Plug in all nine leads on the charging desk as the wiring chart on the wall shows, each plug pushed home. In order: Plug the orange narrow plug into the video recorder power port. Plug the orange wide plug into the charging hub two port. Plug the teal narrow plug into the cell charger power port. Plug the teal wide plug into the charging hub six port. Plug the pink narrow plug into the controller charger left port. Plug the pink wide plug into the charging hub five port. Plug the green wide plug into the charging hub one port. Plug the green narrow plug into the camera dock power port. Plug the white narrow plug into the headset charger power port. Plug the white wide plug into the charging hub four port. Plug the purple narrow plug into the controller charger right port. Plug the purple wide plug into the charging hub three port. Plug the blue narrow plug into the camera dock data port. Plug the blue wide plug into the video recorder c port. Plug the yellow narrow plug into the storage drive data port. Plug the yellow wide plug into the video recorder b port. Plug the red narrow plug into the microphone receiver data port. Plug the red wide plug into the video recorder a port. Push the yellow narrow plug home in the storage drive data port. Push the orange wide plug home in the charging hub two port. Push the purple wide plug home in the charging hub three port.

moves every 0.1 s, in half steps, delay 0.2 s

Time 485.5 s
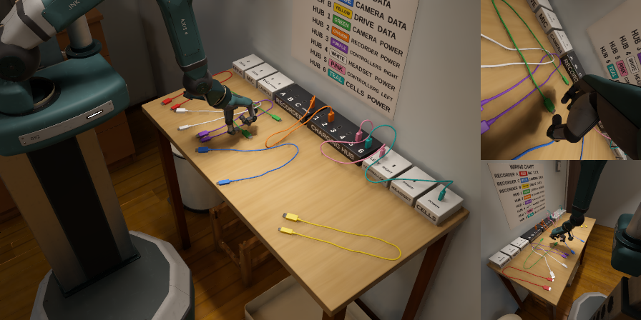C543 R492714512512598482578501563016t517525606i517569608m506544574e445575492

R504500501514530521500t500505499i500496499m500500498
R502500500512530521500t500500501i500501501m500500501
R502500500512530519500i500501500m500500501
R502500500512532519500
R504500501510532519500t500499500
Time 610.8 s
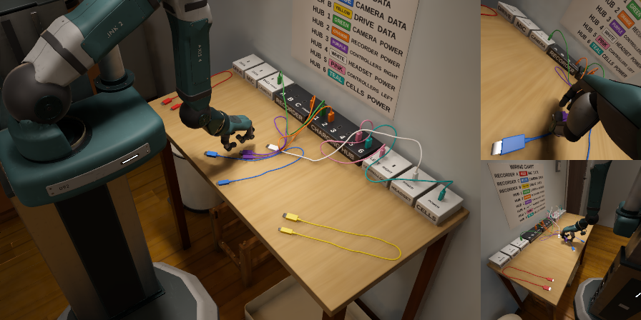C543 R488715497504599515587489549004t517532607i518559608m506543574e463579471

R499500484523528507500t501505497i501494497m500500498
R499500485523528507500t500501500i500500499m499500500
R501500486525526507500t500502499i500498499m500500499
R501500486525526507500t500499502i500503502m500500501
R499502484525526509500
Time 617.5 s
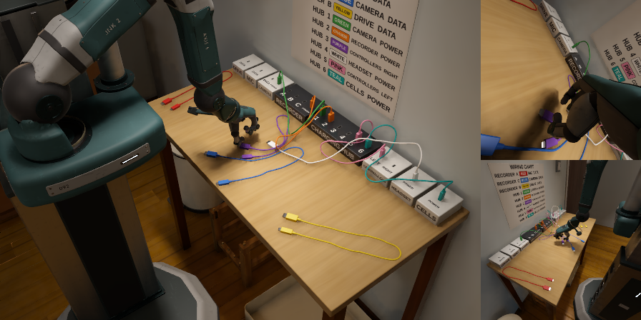C543 R494715504514598490561500579012t518528606i517566608m506543574e460576474

R501506496494488491500
R501508494491480484500
R502510492489478482500
R500514492489478482500
R500516492489478482500
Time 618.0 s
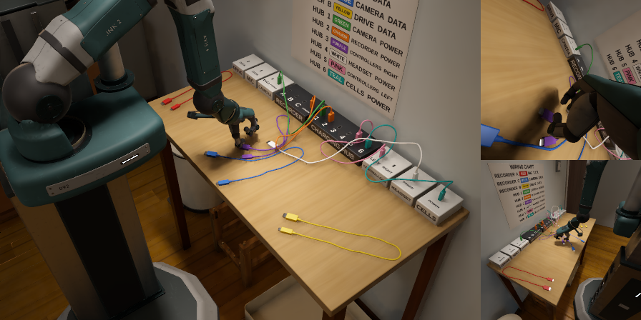C543 R495716503523596487552499585012t518528606i517566608m506543574e461578474

R501518494491480484500
R501520496494488491500
R500518498497494495500
R500516500t500499501
R500516500
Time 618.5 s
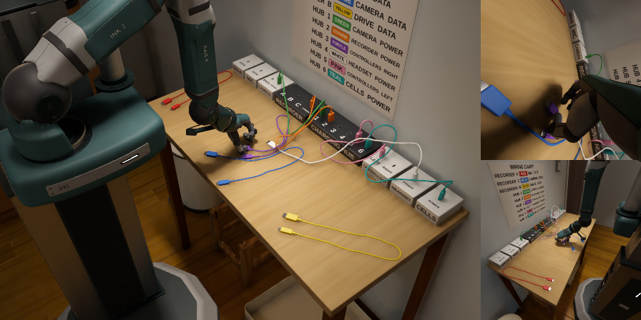C543 R496720501537591485538500593011t517529605i517566608m506543574e462583476

R502516500
R502514500t502497504
Rt503496505
Rt504496505
R502510500t504494506i500501500
R502504500t505493506
R500500498502504502500t505493507
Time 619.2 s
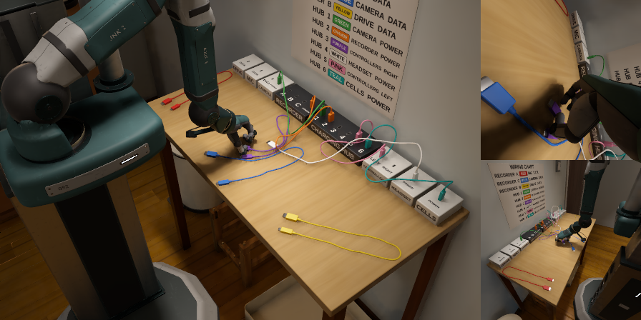C543 R496721501538591484537501593011t515529603i517566608m506543574e463583476

R501502496506514509500t504494506
R499504494511522516500t503494505
R497506493513526519500
R497508493513526519500t503493504
R498510491511526516500
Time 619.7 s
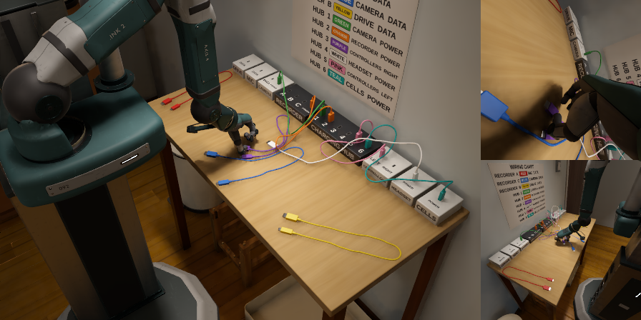C543 R496720501529595485547499588014t518527607i517567608m506543574e462581475

R497514493509524514500
R497522495506516511500t503495503
R500518498503508505500t498503498
R500520498t498504498
R502520498t499504498
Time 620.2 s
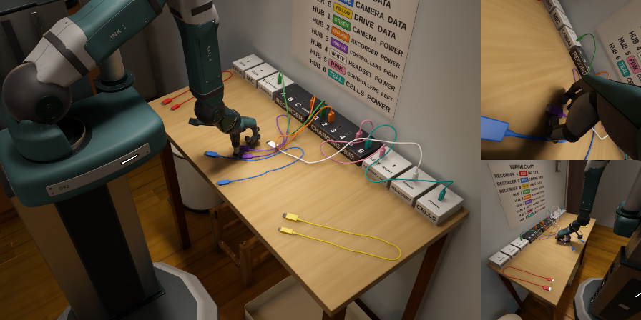C543 R495722500514598489562500578019t519522609i517567608m506543574e464582474

Rt500502500i500499501
Rt500503500i500498501m500500498
Rt500505500i500496500m500500497
Rm500500497
Rm500500497
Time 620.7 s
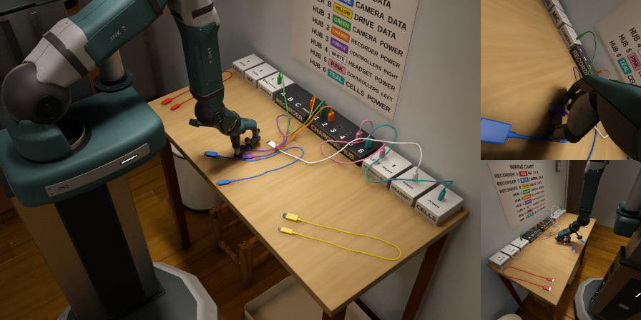C543 R495723500514598489563499578014t517526605i518566606m506543573e464583474

Ri500499501m500500497
Rt501503500i500496500m500500497
Rt501503500m500500497
R499514496t501503500m500500497
Ri500496501m500500497
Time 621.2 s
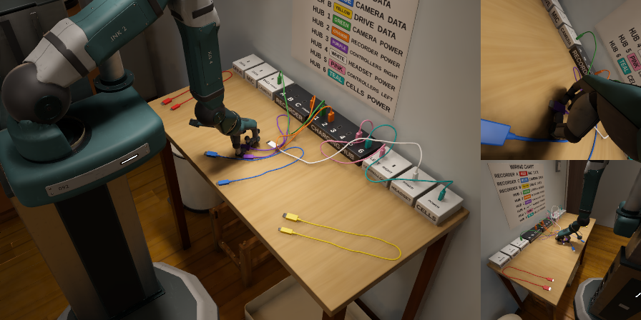C543 R495723500514598490563499578009t517530604i518564605m506543568e464584474

hold
Rt501502501i500496501m500501497
hold
hold
Rt501502500i501495500m500501499
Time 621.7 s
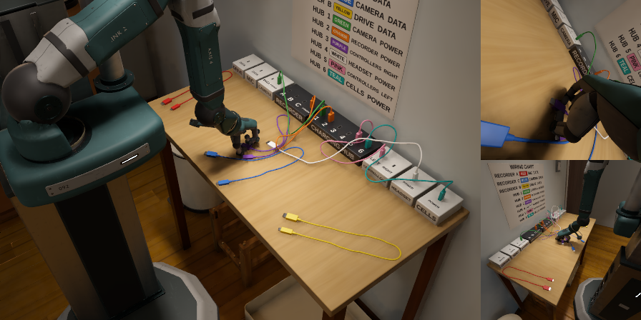C543 R495723501514598490563499578006t517532604i518562605m506544564e464584474

hold
hold
hold
hold
Rt501505499i501492499
